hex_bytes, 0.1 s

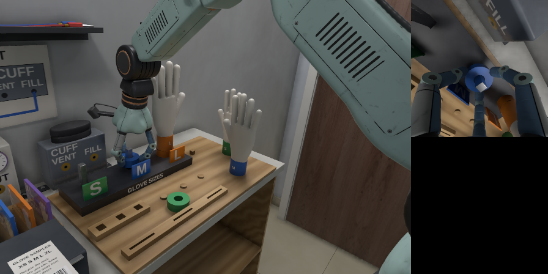R -176 354 654, -15 98 10, 35 -4 94, 45, tips 0 -32 146, 25 15 146, -27 15 146. Camera 424, 3 40 92, 100 -7 0

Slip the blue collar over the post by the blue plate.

7F97FE830800800800AAF8007DF80682780F8077D781B807
